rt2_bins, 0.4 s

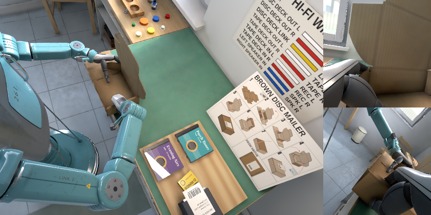R 411 -57 806, 0 7 -100, -2 100 7, 3, tips 15 43 121, 19 60 124, 3 61 124. L 486 126 803, 23 -83 -51, -94 -6 -33, 96, tips 28 13 123, 21 -95 126, 4 -107 126. Base. Camera 289 -439 1660, 32 32 -89, 87 -47 14

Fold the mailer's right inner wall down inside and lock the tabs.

0 130 130 146 124 129 127 239 125 108 138 126 146 135 127 137 132 128 128 128 128 128 128 32 127 127 128 128 128 128 128 128 128 128 128 128
